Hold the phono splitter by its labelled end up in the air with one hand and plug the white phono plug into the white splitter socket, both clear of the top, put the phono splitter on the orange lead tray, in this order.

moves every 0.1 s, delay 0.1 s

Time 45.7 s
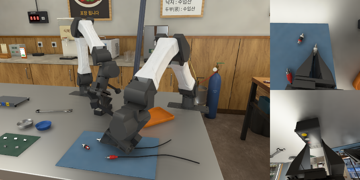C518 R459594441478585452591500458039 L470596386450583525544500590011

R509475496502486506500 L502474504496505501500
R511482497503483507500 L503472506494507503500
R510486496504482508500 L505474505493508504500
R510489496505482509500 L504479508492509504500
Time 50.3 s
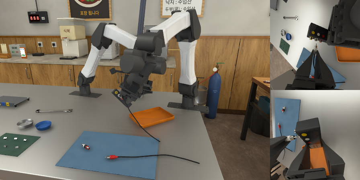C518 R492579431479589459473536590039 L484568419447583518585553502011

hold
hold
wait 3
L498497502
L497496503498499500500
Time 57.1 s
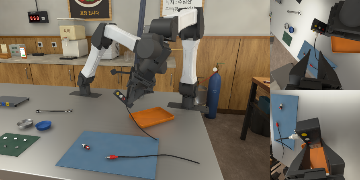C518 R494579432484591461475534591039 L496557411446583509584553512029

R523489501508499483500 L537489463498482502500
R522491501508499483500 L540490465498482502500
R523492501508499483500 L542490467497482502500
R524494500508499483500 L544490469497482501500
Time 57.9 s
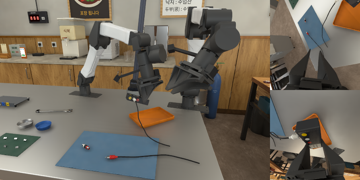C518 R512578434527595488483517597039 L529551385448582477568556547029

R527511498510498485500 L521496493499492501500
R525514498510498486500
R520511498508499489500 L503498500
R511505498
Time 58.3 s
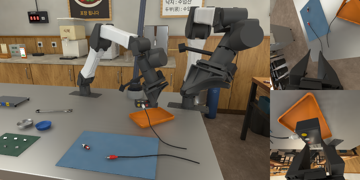C518 R522582434546589502483507598039 L538550381451582470561557554029

hold
hold
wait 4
R506513500499500497500
R509526501499501496500
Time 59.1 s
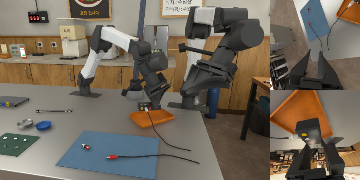C518 R524584434550587505483504598039 L538550381451582470561557555029

R505530501
R502520500
R502509499
R502506502
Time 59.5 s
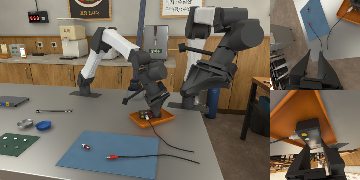C518 R526593433552585504484505599039 L538550381451582470561557555029

R501506503
hold
R500506502500499500519
hold
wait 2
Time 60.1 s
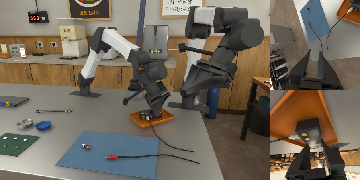C518 R527593433553585503484506599039 L538550381451582470561557555029

hold
hold
R500504502
R499490502
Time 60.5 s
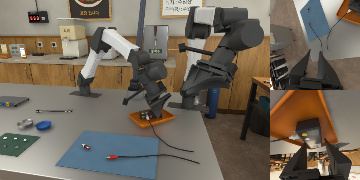C518 R527593433553585503484506599058 L538550381451582470561557555029

R496474502
R492458508
R487449512
R484454513
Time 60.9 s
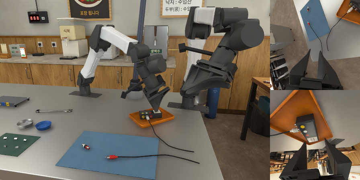C518 R523584435551586505484504599058 L538550381451582470561557555029

R486465512
R490482508
R495494504
hold
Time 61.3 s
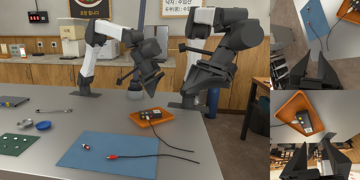C518 R519572439553585503484506598058 L538550381451582470561557555029

hold
hold
hold
hold
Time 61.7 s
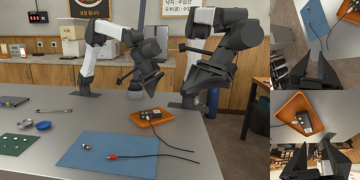C518 R519572439553585504484506598058 L538550381451582470561557555029

hold
hold
hold
hold
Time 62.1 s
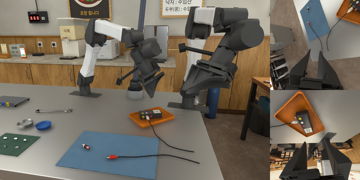C518 R519572439553585504484506598058 L538550381451582470561557555029

done
